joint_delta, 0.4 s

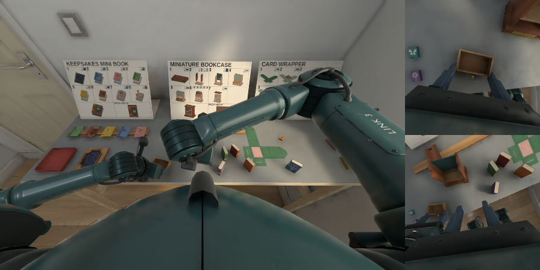R joints 88 6 -97 120 -114 99 126, 334 19 158, 38 -9 -92, -21 -98 1, 44. L joints 29 57 -65 130 -151 72 53, 362 188 21, 40 -11 -91, -29 -96 -1, 73. Torso joints 417. Base. Head 0 50. Camera 107 0 541, 65 0 -76, 0 -100 0

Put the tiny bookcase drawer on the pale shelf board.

L551515517549562552505496
